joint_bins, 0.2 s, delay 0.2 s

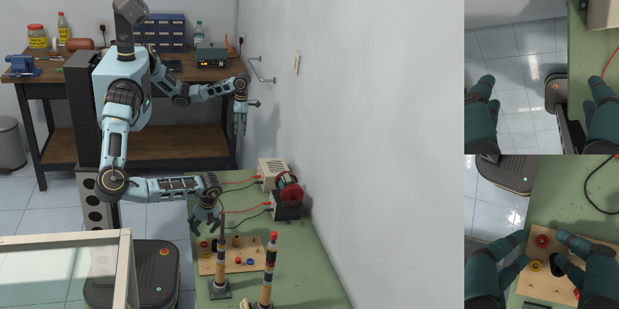R joints -10 58 -10 108 65 -83 -3, 345 -340 824, -8 19 -98, 93 37 -1, 34, tips 19 -25 131, 19 25 131, -19 25 131, -19 -25 131. L joints 30 24 -18 94 33 -115 110, 497 254 930, 0 0 -100, 0 -100 0, 112, tips 19 66 131, 19 -66 131, -19 -66 131, -19 66 131. Torso joints 760. Base. Camera 357 -1455 1810, 6 85 -52, 100 -4 5

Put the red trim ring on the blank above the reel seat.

128 128 128 128 128 128 128 79 128 128 128 128 128 128 128 128 128 128 128 128 128 128 128 128 128 128 128 255 128 128 128 128 128 128 128 128 128 128 128 128 128 128 128 128
